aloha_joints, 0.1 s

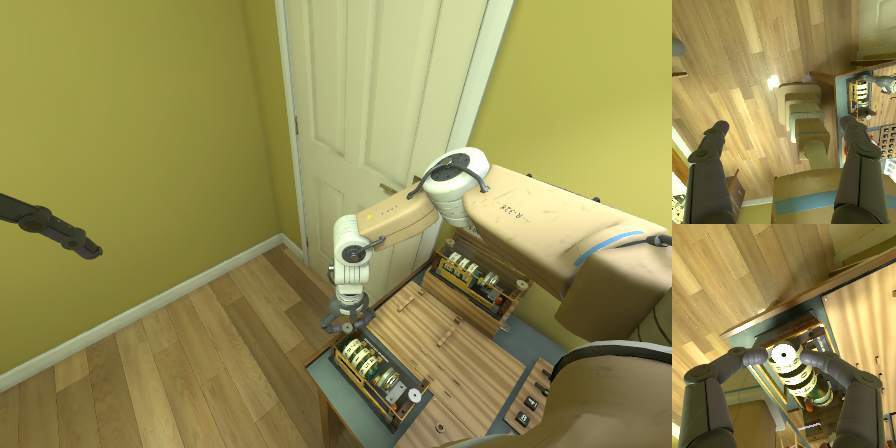R joints 82 24 -124 84 -52 -4 -102, 383 -246 89, 0 0 -100, -29 -96 0, 33, tips 0 -25 130, 0 24 130. L joints 148 3 -132 80 -68 62 -113, 400 160 531, 0 0 -100, 0 -100 0, 126, tips 0 75 146, 0 -74 147. Torso joints 668. Base. Head -30 40. Camera 90 -43 739, 66 -38 -65, -50 -87 0
[2.576, 0.053, -2.299, 1.396, -1.191, 1.086, -1.975, 1.00, 0.000, 0.075, 0.146, 0.000, -0.074, 0.147, 1.429, 0.415, -2.160, 1.471, -0.914, -0.073, -1.774, 0.26, 0.000, -0.025, 0.130, 0.000, 0.024, 0.130, 0.668, 0.000, 0.000, 0.000, -0.519, 0.700]

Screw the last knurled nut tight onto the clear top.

[2.575, 0.054, -2.298, 1.396, -1.191, 1.085, -1.975, 1.00, 0.000, 0.075, 0.146, 0.000, -0.074, 0.147, 1.440, 0.408, -2.182, 1.476, -0.898, -0.064, -2.266, 0.25, 0.000, -0.024, 0.130, 0.000, 0.023, 0.131, 0.668, 0.000, 0.000, 0.000, -0.518, 0.700]
